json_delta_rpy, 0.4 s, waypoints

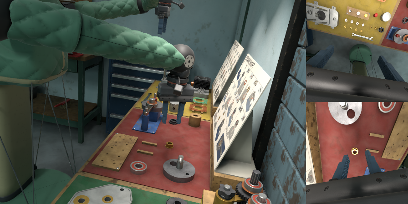R 790 -337 126, 0 0 -100, -93 -37 0, 40. L 635 224 363, 0 0 -100, 0 -100 0, 110. Base. Camera 847 -1135 475, -15 93 -35, 97 20 11

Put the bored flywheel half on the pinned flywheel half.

{"right": {"position": {"x": 50.1, "y": -107.5, "z": -31.7}, "rotation": {"roll": -0.5, "pitch": 0.1, "yaw": -22.4}}, "left": {"position": {"x": 0.1, "y": -1.0, "z": -0.2}}}
